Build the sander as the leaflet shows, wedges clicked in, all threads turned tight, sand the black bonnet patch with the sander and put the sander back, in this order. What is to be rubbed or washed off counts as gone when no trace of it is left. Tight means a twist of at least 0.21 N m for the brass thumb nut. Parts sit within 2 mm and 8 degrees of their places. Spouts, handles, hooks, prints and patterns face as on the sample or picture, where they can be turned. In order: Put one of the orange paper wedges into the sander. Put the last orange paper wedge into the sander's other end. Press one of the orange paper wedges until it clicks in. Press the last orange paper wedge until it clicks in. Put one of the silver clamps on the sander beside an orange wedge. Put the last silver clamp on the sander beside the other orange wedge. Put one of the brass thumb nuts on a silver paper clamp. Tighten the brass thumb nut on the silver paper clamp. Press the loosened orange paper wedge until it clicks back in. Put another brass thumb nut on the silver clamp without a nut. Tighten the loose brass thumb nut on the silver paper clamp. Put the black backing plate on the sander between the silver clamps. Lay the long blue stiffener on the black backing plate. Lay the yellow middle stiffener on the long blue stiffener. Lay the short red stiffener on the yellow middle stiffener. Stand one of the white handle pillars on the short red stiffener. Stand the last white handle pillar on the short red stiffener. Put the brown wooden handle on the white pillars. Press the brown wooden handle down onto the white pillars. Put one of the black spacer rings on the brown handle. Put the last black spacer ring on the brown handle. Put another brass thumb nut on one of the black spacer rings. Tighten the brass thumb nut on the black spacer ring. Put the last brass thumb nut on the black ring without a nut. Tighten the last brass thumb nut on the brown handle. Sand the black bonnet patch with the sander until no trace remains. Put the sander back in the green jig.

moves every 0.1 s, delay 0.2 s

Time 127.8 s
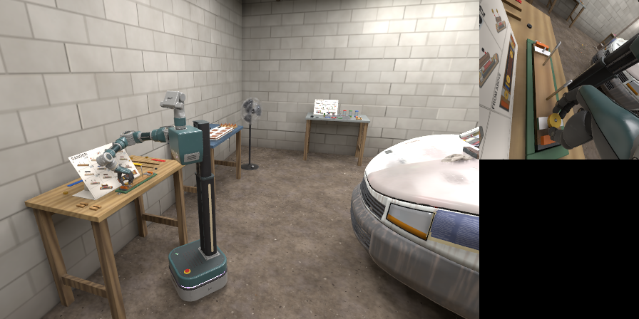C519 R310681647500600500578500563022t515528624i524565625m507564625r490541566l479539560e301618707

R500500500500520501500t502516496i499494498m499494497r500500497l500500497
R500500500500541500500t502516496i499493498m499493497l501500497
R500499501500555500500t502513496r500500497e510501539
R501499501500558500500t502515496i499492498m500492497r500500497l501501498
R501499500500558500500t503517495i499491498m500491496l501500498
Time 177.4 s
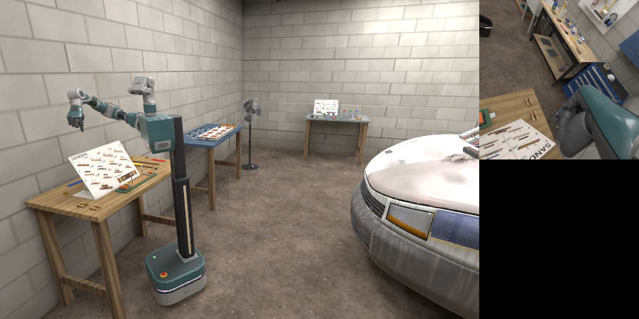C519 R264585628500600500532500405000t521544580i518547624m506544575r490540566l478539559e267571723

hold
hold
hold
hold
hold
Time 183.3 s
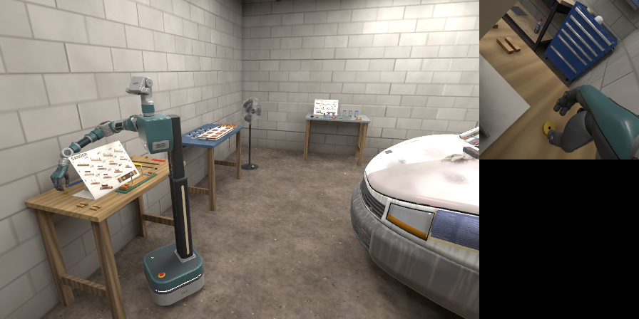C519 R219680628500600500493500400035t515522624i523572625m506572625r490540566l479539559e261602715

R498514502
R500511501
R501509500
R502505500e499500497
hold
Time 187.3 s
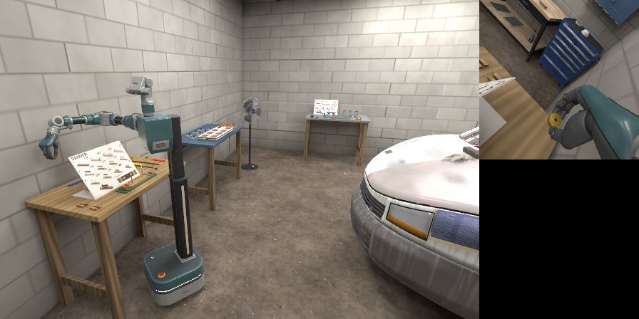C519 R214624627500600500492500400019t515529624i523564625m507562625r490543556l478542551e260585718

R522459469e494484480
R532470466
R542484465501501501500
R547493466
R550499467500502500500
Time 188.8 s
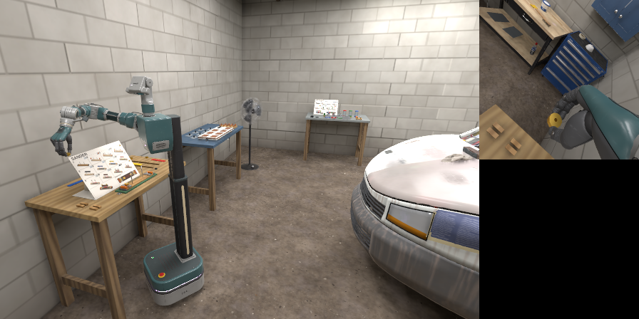C519 R270607579500600500487500401019t515529624i523564625m507562625r490543556l478542551e254566685

R530545480
R528548482500501500500
R528549482500501500500
R528549482500502501500
R528548482e505527468
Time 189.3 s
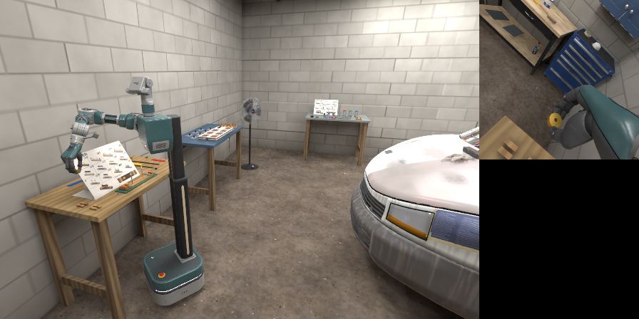C519 R286629568500600500485500401019t515529624i523564625m507562625r490543556l478542551e254572669

R526546483500502500500e507525469
R524543484
R519534488m499496499
R514524491
R507512496499501501500
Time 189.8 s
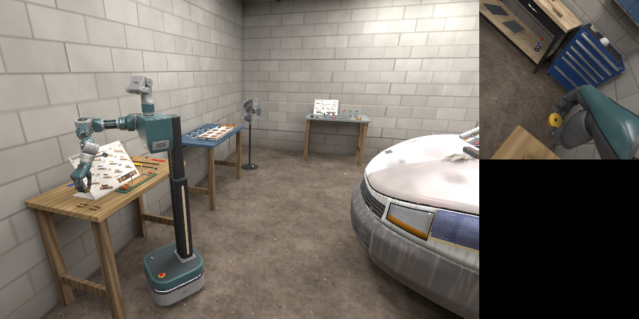C519 R298652560500600501482501402019t515529624i523564625m507562625r490543556l478542551e257585653

hold
hold
R501499500
hold
B498499498
B494498491
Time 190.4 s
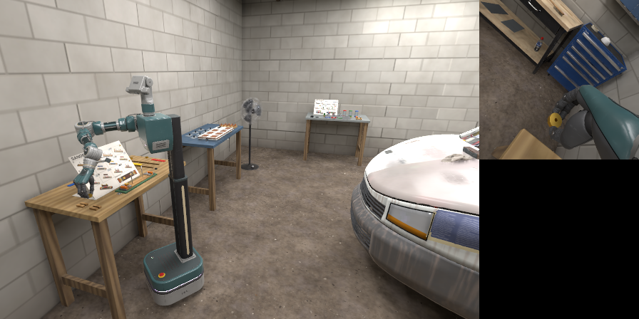C519 R300657558500600500481500402019t515529624i523564625m506562625r490543556l478542551e259590650

R502499500 B487495480
B479492468
R503499502500500500500 B472489457
B466487447
R501499501 B460485438
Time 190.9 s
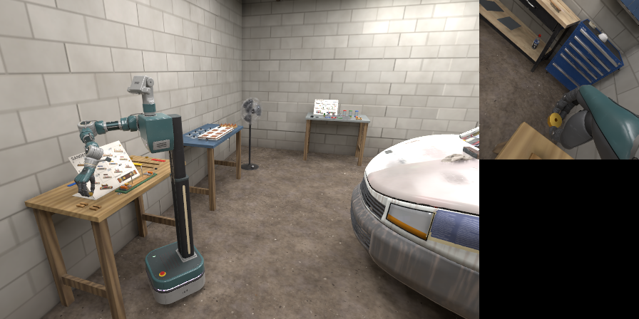C519 R299657565500600500477500403019t515529624i523564625m506562625r490543556l478542551e261590659

B455484431
B451483425
B447482420
B445481416
B443481414
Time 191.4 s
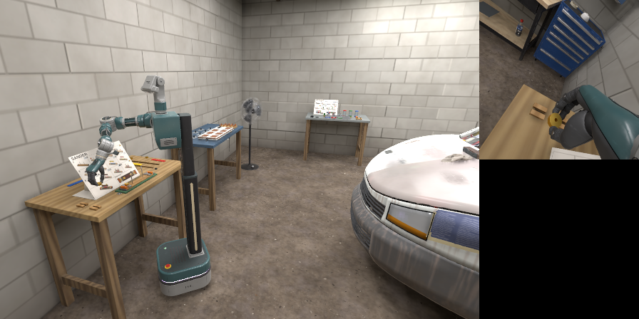C519 R294657600500600500456500410019t515529624i523564625m506562625r490543556l478542551e278590699

B443481413
B443482414
B445482417
B448483421
B452483426
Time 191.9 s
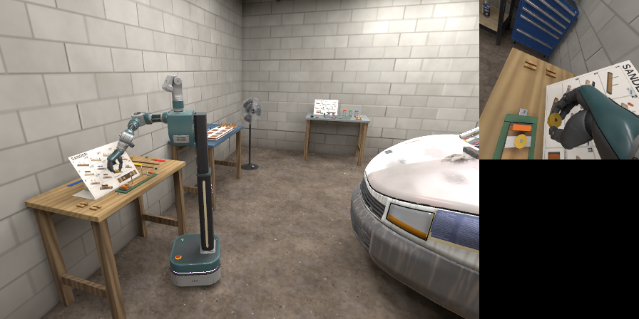C519 R301657649500600500432500427019t515529624i523564625m506562625r490543556l478542551e314590748

B457484432
B462486440
B467488449
B473490459
R501500498 B480492470
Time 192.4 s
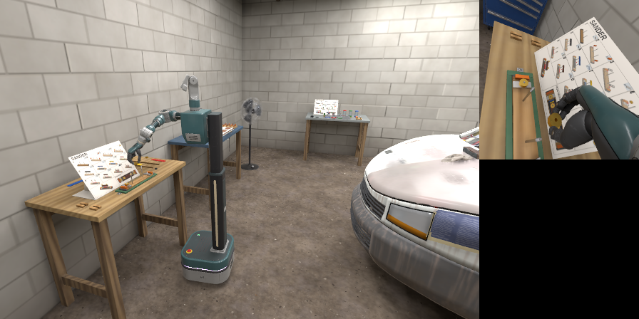C519 R317657686500600500416500446019t515529624i523564625m506562625r490543556l478542551e354590779

B488495481
B495498491
hold
hold
hold
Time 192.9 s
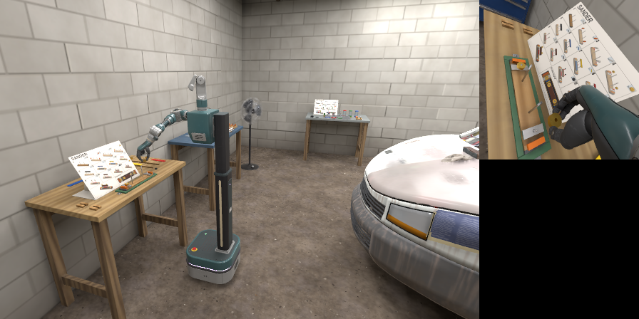C519 R326657699500600500411500455019t515529624i523564625m506562625r490543556l478542551e372590788

hold
hold
hold
hold
hold
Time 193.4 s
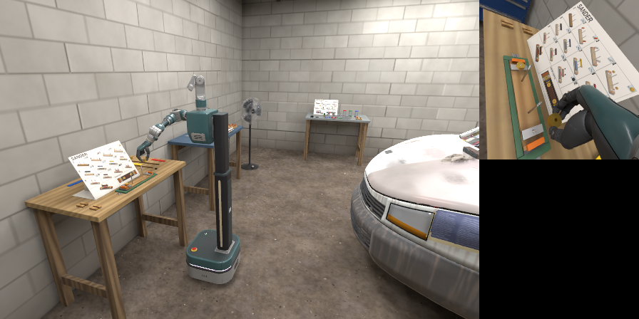C519 R325657699500600500411500455019t515529624i523564625m506562625r490543556l478542551e372590788

R501509499
R502519498
R502528498
R501529498
R501527499
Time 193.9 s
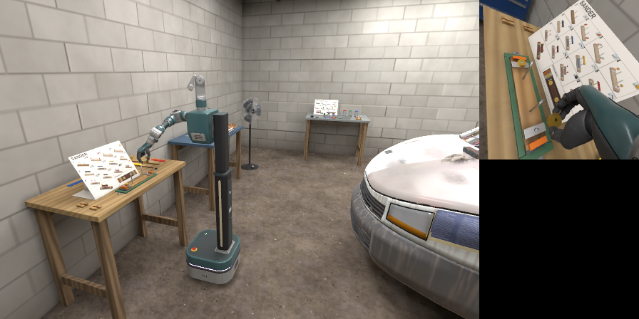C519 R326662699500600500411500455019t515529624i523564625m506562625r490543556l478542551e372593788

R501521499
R502512499e500505498
hold
hold
Rt500512497i499491497m500496499
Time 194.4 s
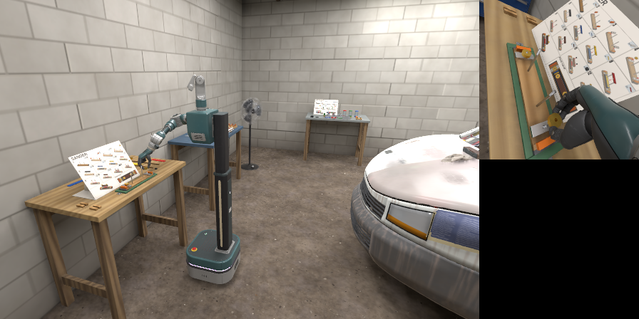C519 R326672699500600500411500455019t515529624i523564625m506562625r490543556l478542551e373600787

hold
hold
hold
R500500499
hold
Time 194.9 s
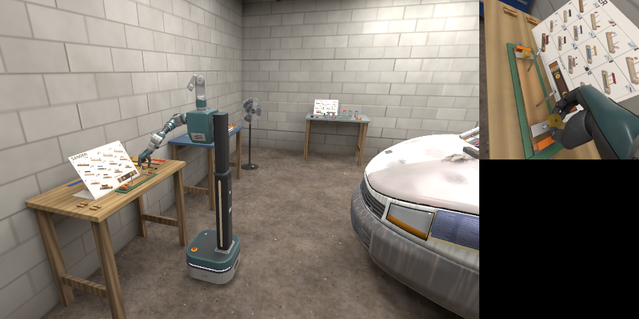C519 R326672699500600500411500455019t514529624i524563625m506562625r490543556l478542551e372600786

hold
Rt502513496
hold
hold
R502506500
R504511500
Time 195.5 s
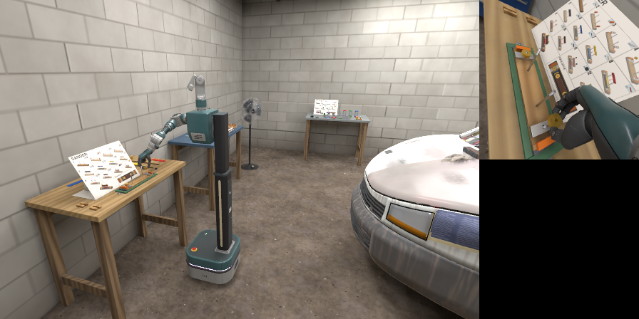C519 R326672699500600500411500455019t514529624i524564625m506562625r490543556l478542551e372600786

R505513501
R503510500
R501508500t503513497
R501507499
hold
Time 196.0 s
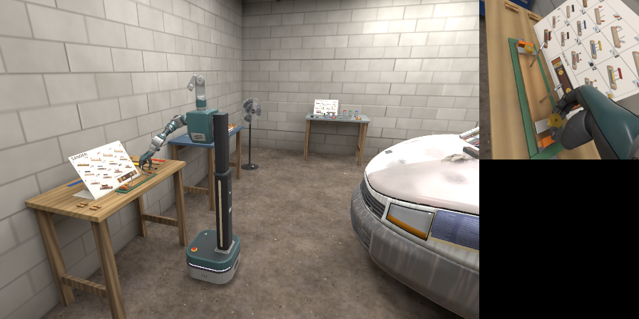C519 R327677700500600500411500455019t514529624i524564625m506562625r490543556l478542551e373603787

hold
hold
hold
R500502498
R500505498
R501506499
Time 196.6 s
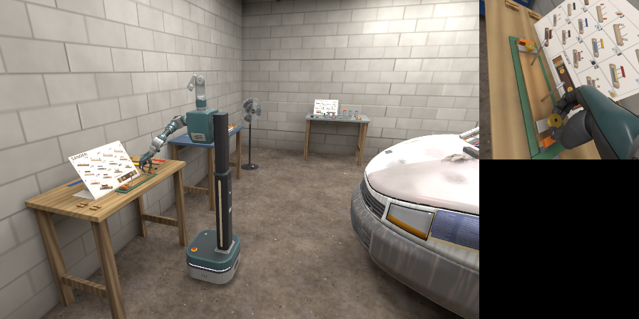C519 R327678700500600500411500455019t515529624i524564625m506562625r490543556l478542551e374604787

R501505499
hold
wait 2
R501499499t503516495i499490497m500495498
R501498499500504500500t503520494i499489496m500493497
R502498499500520499500i498488496e499510493
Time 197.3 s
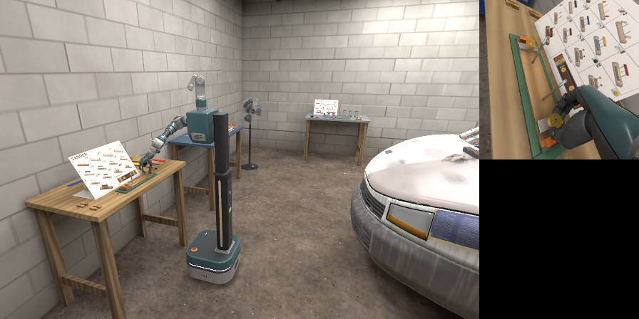C519 R327680700500600500411500455019t514529624i524563625m506562625r490543556l478542551e374606786

R502499498500538499500t503521493i498487496m500492497
R502499498501549500500e493524469
R501499498501552500500
R501499498501552500500
R501499498501552500500e495523455
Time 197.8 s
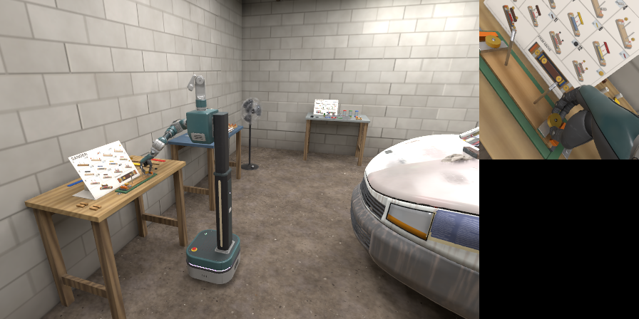C519 R327680700500600500400500504018t514529624i525563625m507562625r490543556l478542551e373613780

R501499498501552500500t506521493m499491496
R500499498501552500500
R500499499501553499500
R501499499501549499500e495497460
R502499499501532500500e491486475
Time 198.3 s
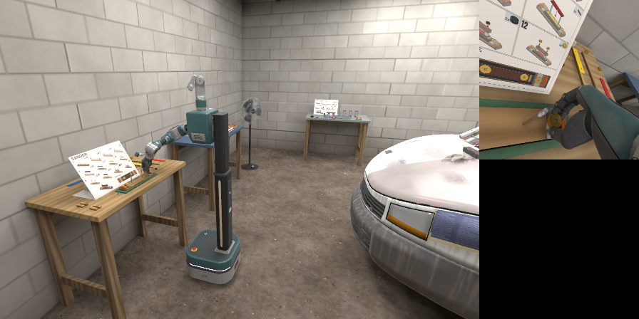C519 R327680699500600499440500580018t515529624i525563625m506561625r490543556l478542551e371624759

R501498500501514500500
hold
hold
Rt503521493m500493498
Rt501511497i498493498m500497499
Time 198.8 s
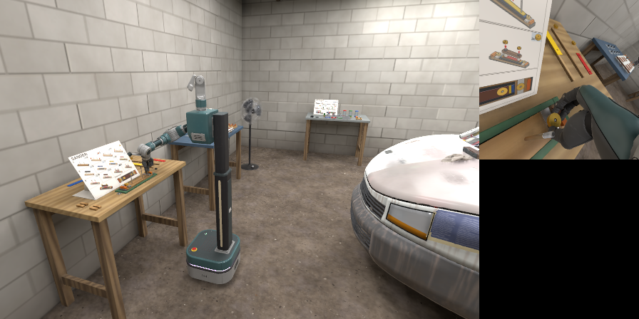C519 R327680699500600500475500597018t516529624i525563625m506560625r490543556l478542551e370623748

R501499499500499500500t499500500i500499500m500500499
Rt500499500i500501500m500501500
Rt500499500i500502500m500501500
Rt500499500i500502500m500502500
Rt500498500i500502500m500503500
Rt500496500i500503500m500506500r500500503l500499503
Rt500498500i499503500r500499504
Rr500498507l501498506
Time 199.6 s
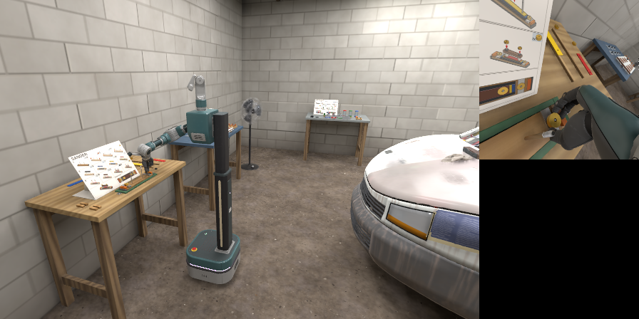C519 R327680699500600500474500596025t515526625i525567626m506565625r490543556l478542551e370623748

Rl501499503
Rm500501500r500501503l500500503
R501500500r500500502l500500502
Rr500500502
R501500501
Rr500499501l501500501
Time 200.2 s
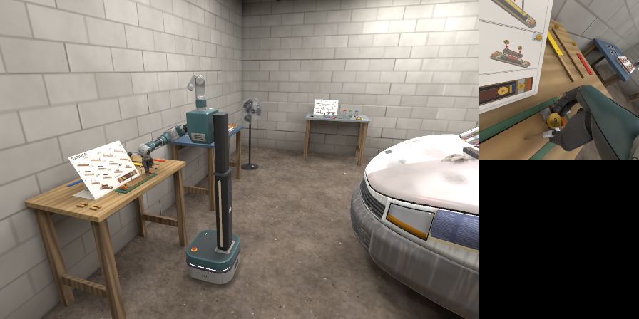C519 R327680699500600500474500596030t515524624i524569626m506569625r490541564l478540558e370623748

Rr500499501
hold
R501500499l500499501
R501500498500499501500
R501499498500494501500
R500499499500476501500
R501500500500456500500e501495534
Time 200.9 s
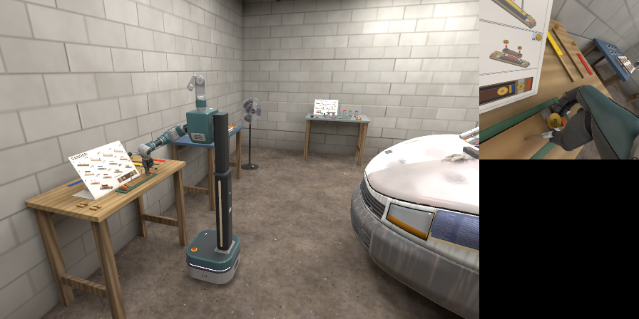C519 R327680699500600500473500596030t515524624i524569626m506569625r490540566l479539560e370623748

R501500501500444500500e506500546
R502499501499442500500
R501499501499442501500
R501499501499441501500e506475551
R500500500499441501500
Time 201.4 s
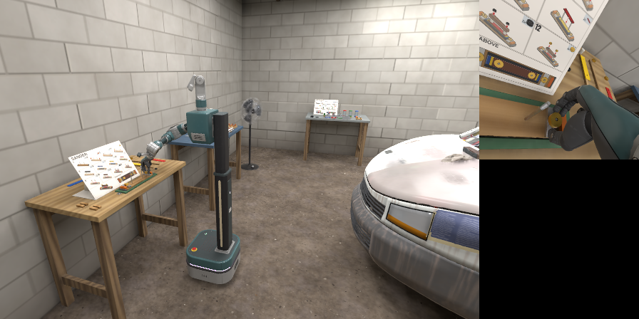C519 R327680699500600500417500556030t515524624i524569626m506569625r490540566l478539560e371621764

R500499500499441500500e507468541
R501500499499441500500
R500498499499445500500e498459518
R499499499499464500500
hold
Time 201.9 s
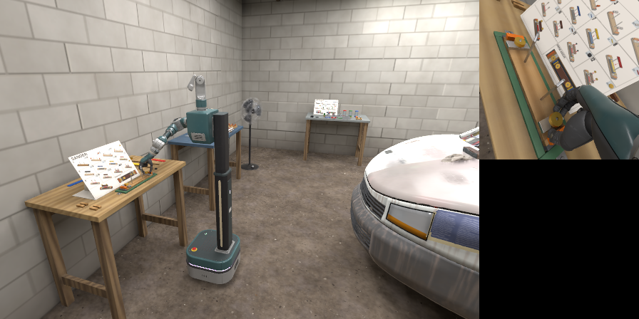C519 R328680699500600501409500459031t515524625i524570626m506570625r490540566l478539560e374608785

R500500498499498500500
R501499499
hold
hold
R499500499t500505500i500494500m500495500
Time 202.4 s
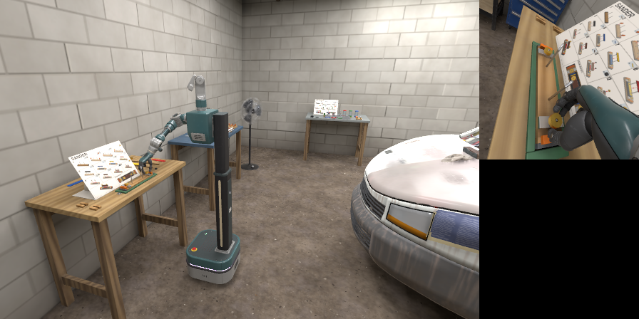C519 R327680699500600500426499432031t515524625i524570626m506570625r490540566l478539560e373600788

R498500499500501500500
R499500499500502500500t500505500i500494500m500495500
Rt500502500i500499500m500494500
R501500500t500501499i500497499m500499499
R501500500501504499500t500509498i499494498m500496498r500500499l501500499
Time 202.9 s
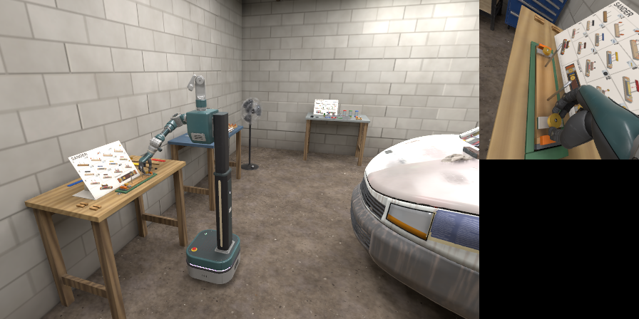C519 R327680699500600499425499433023t515528625i524565626m506565626r490540566l478539560e373600788

R502501500501523499500t501515496i498491498m500493497r500500497l501500497
R502501499501544500500t501516495i498491497m500493497e501531487
R502500499501556500500t502516495i498490497m500492497r500500497l501500497
R501500498501559500500t503517495i498489497m500491497r500500497
R501500498501560500500t503519494i498488497m500490496l501500498e493530456
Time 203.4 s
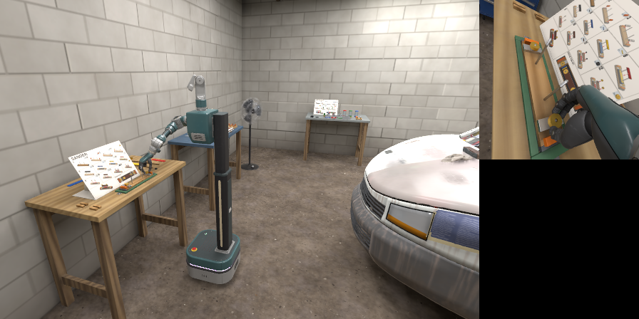C519 R327680700501600500409501458020t514530624i524564626m506564625r490540564l479539557e374607786

R501500498501560500500t504521493r500500497l500500498
R500500497502559500500i498489496m499490496l500500498
R500500497502559500500r500501497l500500498
R501500497501559500500e502522446
R502500497501556499500r500501498l500501499e494498454
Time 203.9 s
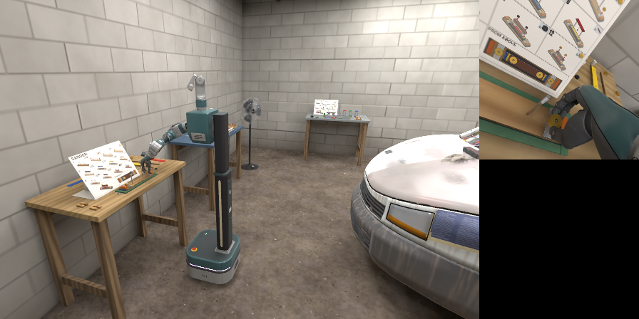C519 R327680700500600499416501554019t514529624i524563626m506564625r490539560l479539554e372622766

R501500498501537499500e490485470
R501499499501516500500
Rt504517495i498490497m500492497r500501499l500501499
Rt504514496m500493497
R501500499t504514496i498491497r500501499l500501499
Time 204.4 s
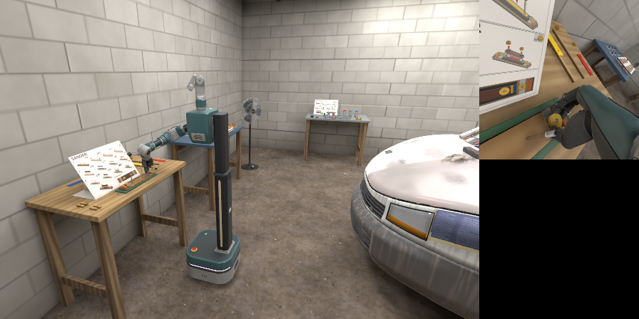C519 R327680699500600500474500597018t514530624i524564625m505564625r490541557l479540552e370623748

Rt502507498i499495499m500497499
Rt499500500i500499500m500500501r500499500l500499501
Rt500499500i500501500m500501500r500499501l500499501
R501500499500499500500t500499500i500501500m500501500
R501500499500487500500t500498500i500502500m500502500
R501500500499466500500t500498500i500502500m500502500
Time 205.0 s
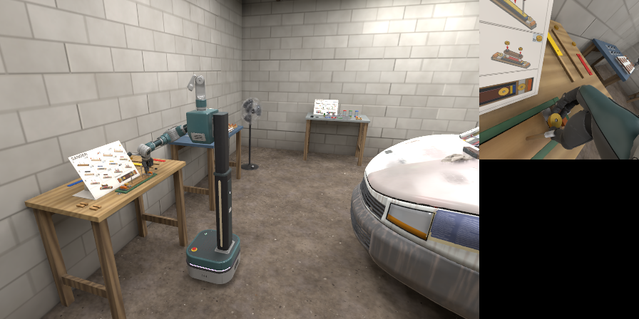C519 R327680699500600500474500597022t514528624i525565626m505565626r490541557l478540552e370623748

R501500501499449500500t500497500i500503499m500503499e502496542
R501500502499442500500e508500551
R501500502499441501500r500500502l501500502
R501499501499441501500i499500500m501500500r500500504l501499504
R500499500500441501500l500499503e506473549
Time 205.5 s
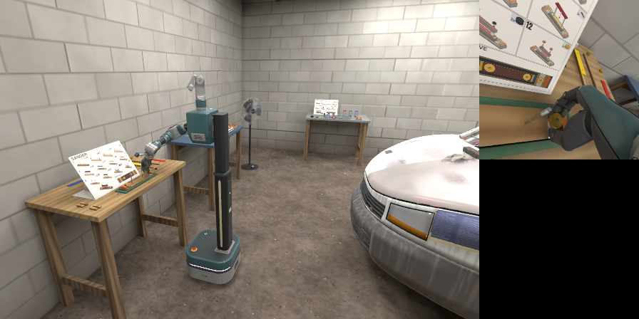C519 R327680699501600500424501565029t514525624i525569625m505569625r490541557l478540552e370622761

R500499500500441500500r500500505l501498503
R500499500499442500500r500500504l501499503e506468537
R500500500498443500500r500500504e502462527
R499499499498454500500
R498498499499475500500l500501501
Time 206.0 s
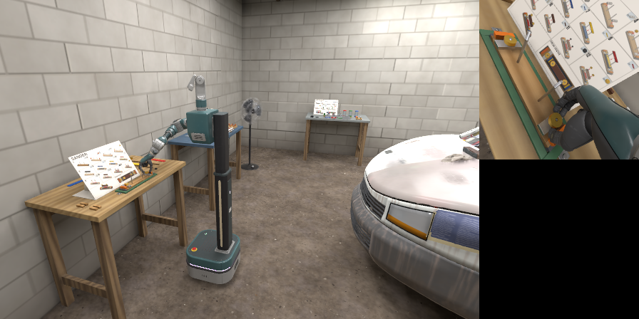C519 R327680699501600501405501470029t514525624i524569625m506569625r491540564l479538557e374610784

R499498498499492500500
hold
Rl500500501
Rt501502500i500499500m500499500
R500501500t501504500i500496500m500496500
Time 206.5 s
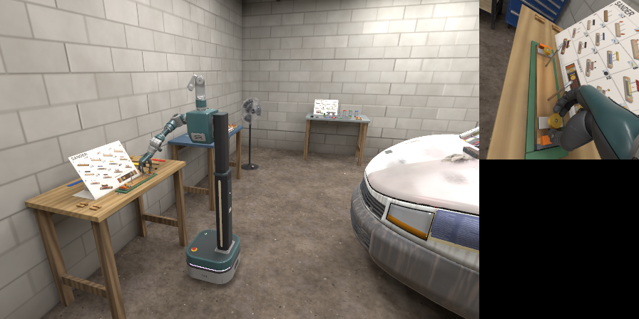C519 R327680700500600500426500433029t514525624i524569625m506569625r491540566l479539559e373600787

Rt500504500
R500500500t500504500i500496500m500496500
R500500499500501500500t500504500i500501500m500496500
Rt500499500m500496500
R501500499500503500500t500501500i500499500m500501500
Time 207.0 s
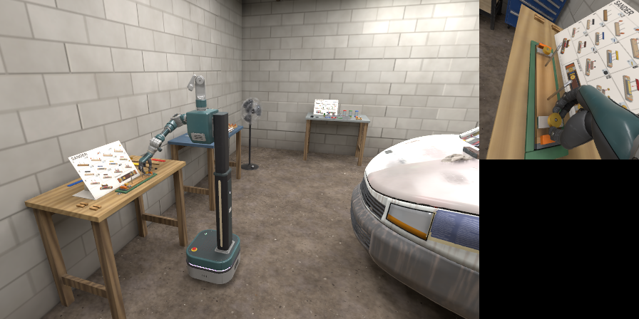C519 R327680700500600500425500433022t515528624i524566625m506565625r491540566l479539560e373600788

R501500499501520500500t501509498i499495499m500498499r499500499l500500499
R502501499501542500500t501516495i499492498m500494497r500500497l500500497
R502500498501556500500t502516495i499492498m499493497r500500497l501500497e499538476
R501500498501560500500t503516495i499491498m499492497r500500497l501501497
R500500498501560500500t503518494i498490497m499491497r500500497l501501497e492528456
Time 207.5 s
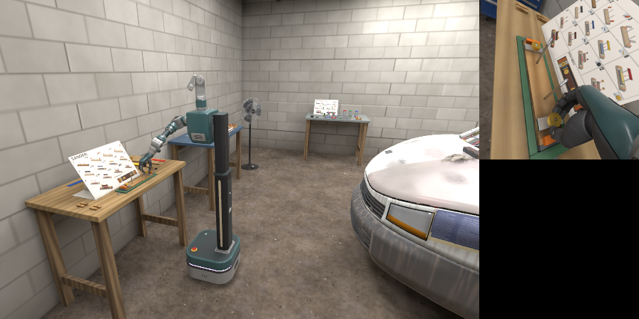C519 R327680700501600500410501456019t514530624i524566625m507563625r490540565l479539558e374607787

R500500498501559500500t503519494i498490497r500500497
R500500497501559500500r500500497l500500498e495525447
R500500497502559500500t504520493m500493497r500500497l500500498
R500500498502559500500e500519446
R500500498501557499500r500501498l500501498e494500452
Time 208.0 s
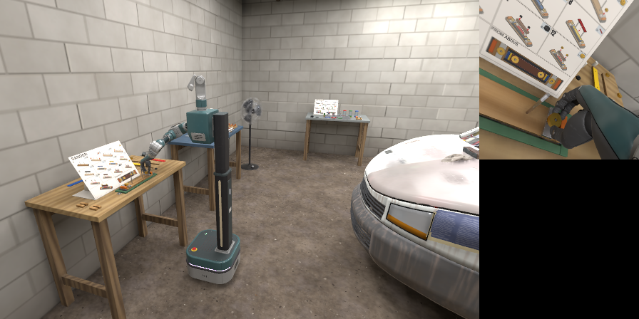C519 R327680700500600499415501552018t513530624i524565625m505562625r490540560l479540554e372622766

R500499499501540500500e491488468
R499499499501519500500
Rr499501499l500501499
hold
hold
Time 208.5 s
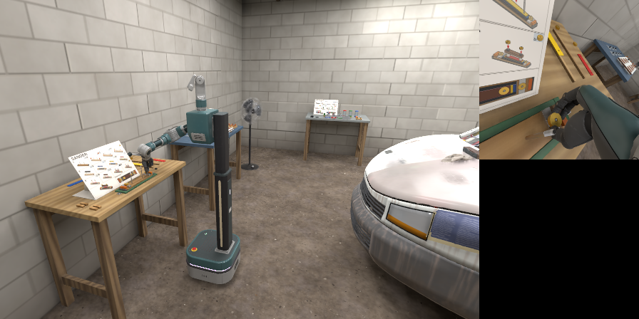C519 R327680699500600500474500597018t513531624i524565625m505562625r491541557l479541551e370624748

Rt503512497i499494499m500495498
R500500500500499500500t501502500i500499500m500499500
Rt500499500i500501500m500501500
R500500500500495500500t500499500i500502500m500502500
R500500500500477501500t500499500i500502500m500502500
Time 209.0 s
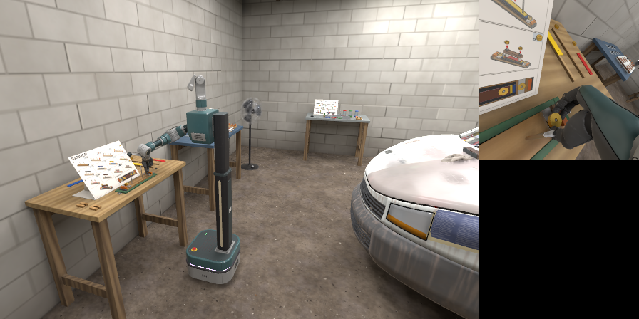C519 R327680699500600500474500597020t513529624i524565625m505563625r490542556l478542551e370624748

R501500500499456501500t500498500i500503500m500503500
R501500501499444500500i500501500e503494547
R501499502500441500500m500502500e508496550
R501499501500441501500
R501499500499441501500
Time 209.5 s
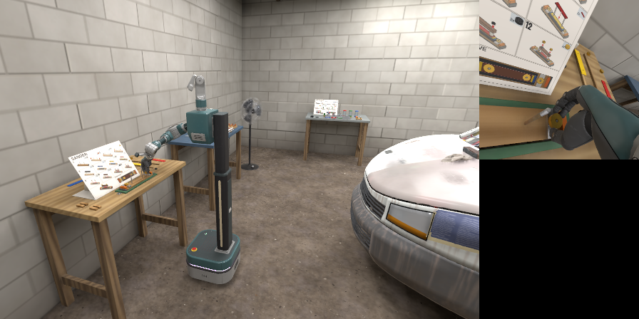C519 R327681699500600500424501565026t513526624i524568625m505567625r490542556l478542551e370621759

R501499500499441500500t501499500m500501500r501498503l501498502e508475548
R500499500499442500500t502498500i500501500r500499506l501498505e507470542
R500499499499443500500m501501500
R500499499498446500500l500499503e499462519
R499499499498463500500r500500502l500500502
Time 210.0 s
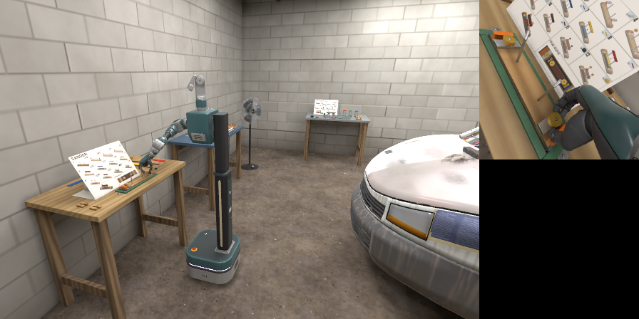C519 R327681700500600501405500470028t514525624i524569625m506568625r490540561l479540554e374612783

Rr500500502l500500502
R500500498499497500500
Rr500500501l500500501
Rr500500501l500500501
Rt500504500i500495500m500495500r500500502l500500502
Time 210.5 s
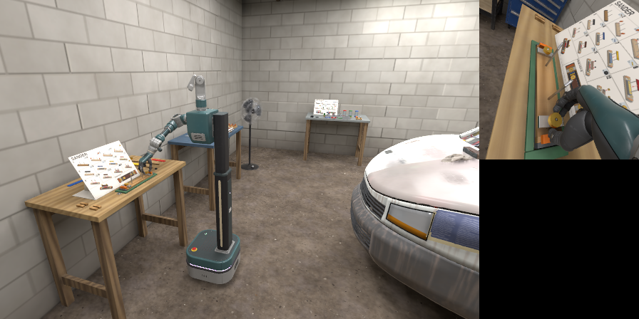C519 R326680700500600500426500433029t515525624i524569625m506569625r490541564l478539558e374601788

R500499498500501500500
R500499498t500504500i500495500m500495500
Rt500504500i500501500m500501500
R500499499500501500500t501506499i499497499m500497499r500500499l501500499
Rt501514496i499492498m499493497r500500497l501500497
R501500499501511499500t502520493i498488497m499489496
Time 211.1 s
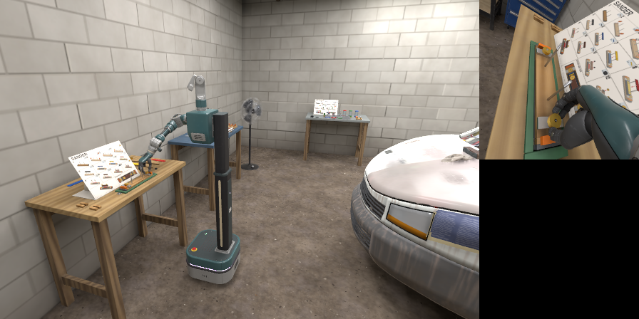C519 R326680700500600499425499433023t515528625i524566626m506565626r490541566l478539560e374601788

R501500499501532499500r500500497l501500497
R501500498501550500500t502520493i498488496r500500497e501535483
R501500498501558500500l500500498
R501500498501559500500r500500497l500500498e492528460
R501500498501559500500i498489497l500500498
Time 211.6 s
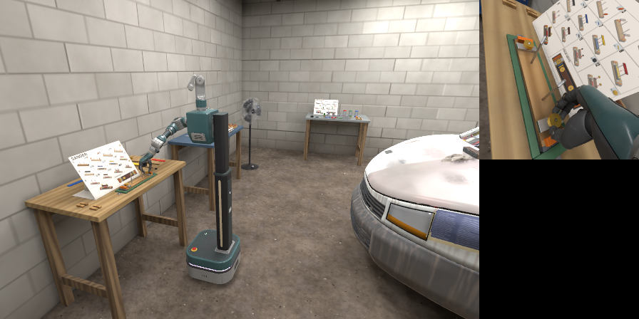C519 R326680700501600499406501465019t515530624i524565625m505563624r490540562l479539556e374610785

R500500498502559500500
R500500498502560499500t504521493r500501497l500501498e497525446
R500500498501559499500
R500500498501558499500e498510449
R501500498501549500500e492492459
